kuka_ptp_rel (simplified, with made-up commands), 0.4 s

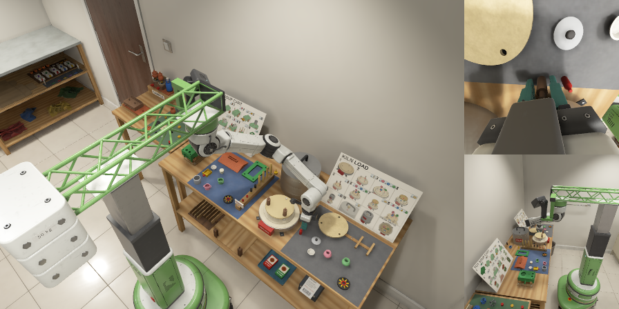R joints 17 64 100 74 -67 -74 -22, 566 -440 829, 0 0 -100, -97 -26 0, 33. Torso joints 526. Base. Camera -354 -835 2305, 51 49 -71, 67 -74 -4

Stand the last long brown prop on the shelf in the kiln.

PTP_REL {A1 0.02, A2 -0.04, A3 -0.01, A4 -0.11, A5 0.00, A6 0.04, A7 0.08}
GRIP(10.9)
